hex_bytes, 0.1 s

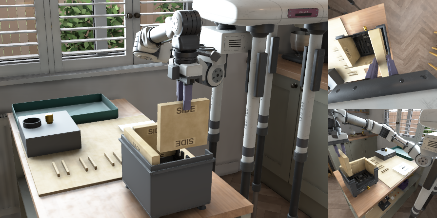R 60 362 1072, 0 100 0, 43 0 -90, 24. Base. Camera 711, 0 33 94, 100 -1 0

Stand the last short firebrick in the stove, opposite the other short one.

8008138CA7EB812801FF8800800800
